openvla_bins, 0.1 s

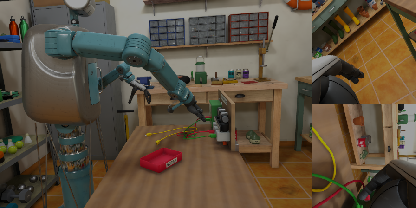R 225 68 1197, 68 73 5, 14 -19 97, 12, tips 15 28 124, 15 66 125, 6 44 74. L -101 -12 1526, -5 98 19, -100 -4 -5, 96, tips 15 12 123, 21 -106 124, 4 -106 125. Base. Camera 371, -6 -98 -20

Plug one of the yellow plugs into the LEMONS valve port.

124 121 127 128 128 128 32 128 128 128 128 128 128 128 128 128 128 128 128 128 128 128 255 128 128 128 128 128 128 128 128 128 128 128 128
